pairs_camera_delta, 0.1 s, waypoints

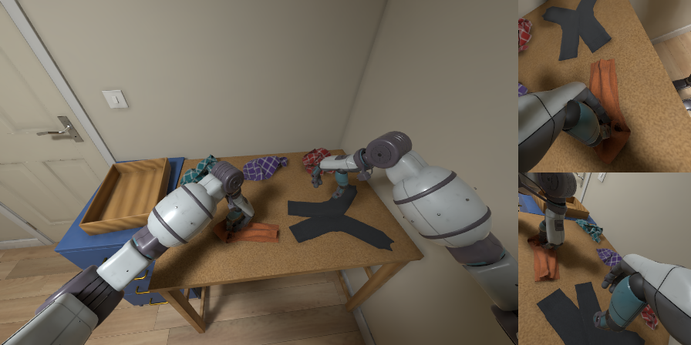R 246 58 709, 0 75 66, -65 -50 57, 55, tips 21 20 153, 30 96 155, 6 96 154. L -106 217 768, -47 77 42, -79 -16 -59, 0, tips 23 -49 152, 30 -70 154, 6 -69 154. Base. Head -6 41. Camera 1505, 0 -75 -66

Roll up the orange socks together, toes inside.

R: position x=-1 y=+0 z=-1 rotation rx=+0.0 ry=+0.2 rz=+0.0 grip=+1 thumb thumb_x=+0 thumb_y=+0 thumb_z=+0 index index_x=+0 index_y=+0 index_z=+0 middle middle_x=+0 middle_y=-1 middle_z=+0 | L: position x=+2 y=+0 z=+1 rotation rx=+2.2 ry=+3.7 rz=-4.2 grip=+12 thumb thumb_x=-1 thumb_y=+8 thumb_z=+2 index index_x=+0 index_y=-4 index_z=+1 middle middle_x=+0 middle_y=-6 middle_z=+1 | base forward=+0 left=+0 turn_left=+0.0 | head pan=-0.7 tilt=+0.1
